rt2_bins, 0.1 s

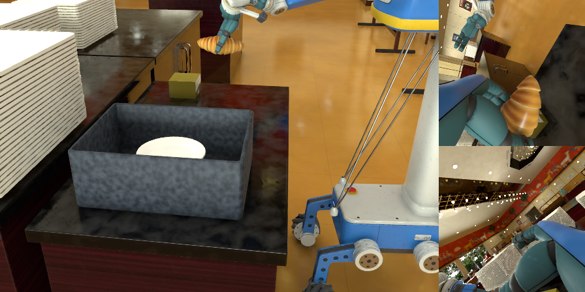R 522 -228 295, 9 99 5, 96 -10 26, 96, tips 15 -12 123, 21 106 124, 4 106 125. L 600 49 195, 42 -2 -91, 4 100 0, 50, tips 16 -11 125, 21 -75 126, 4 -76 125. Camera 527 1352 518, 5 -89 -45, -100 -6 0

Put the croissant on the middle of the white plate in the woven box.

0 128 128 128 128 128 128 0 128 128 128 128 128 128 128 128 128 130 140 128 128 128 131 166 128 128 128 128 128 128 128 128 128
